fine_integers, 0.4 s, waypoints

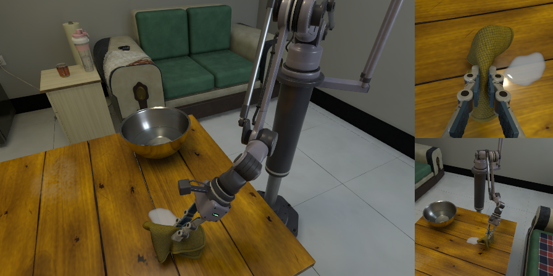R 606 -218 703, 38 -56 -74, -84 -55 -1, 9. Camera 888 -43 1227, -76 -27 -60, -33 94 -1
60607,-21830,70271,23276,-12646,9141,917

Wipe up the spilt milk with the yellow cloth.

57159,-24084,65771,22431,-13583,8786,510
